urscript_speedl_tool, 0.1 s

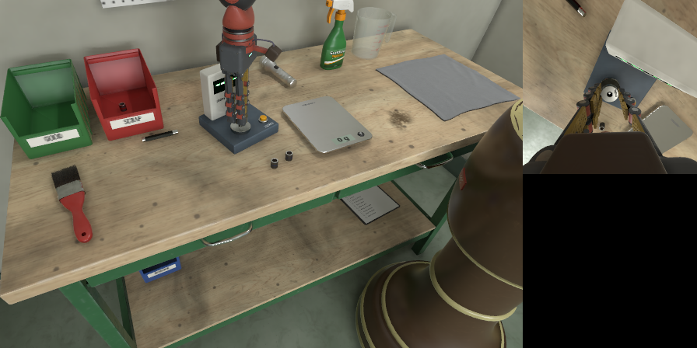R -38 471 683, 0 100 0, 35 0 94, 34. Camera 555, 2 71 70, 100 -3 0

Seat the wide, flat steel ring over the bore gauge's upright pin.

speedl(in_tool([0.000, 0.002, 0.027, 0.00, 0.00, 0.00]), a=5)
rq_move(212)
